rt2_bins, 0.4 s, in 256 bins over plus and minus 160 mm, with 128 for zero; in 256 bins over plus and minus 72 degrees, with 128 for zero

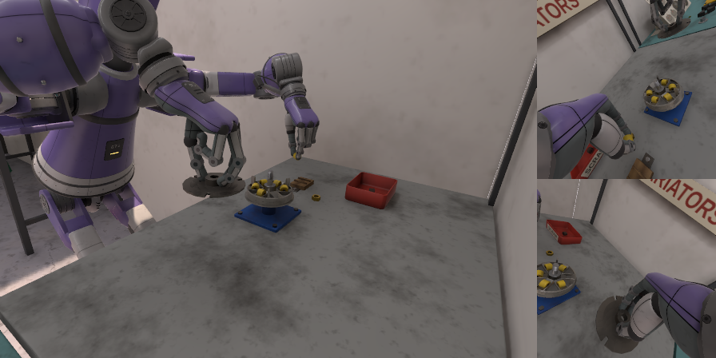R 562 -135 160, 0 0 -100, 94 34 0, 20, tips 15 29 125, 25 64 126, 6 64 125, -10 44 55. L 523 199 109, 0 0 -100, -86 50 1, 2, tips 15 -34 124, 16 -58 125, 6 -44 67, -10 -40 58. Base. Camera 863 -443 327, -51 78 -37, 83 56 4

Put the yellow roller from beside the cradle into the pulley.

0 128 128 128 128 128 128 242 128 128 128 128 128 128 128 128 128 128 128 128 138 77 148 128 128 62 255 128 128 128 128 128 128 128 128 126 128 128 128 128 128 128
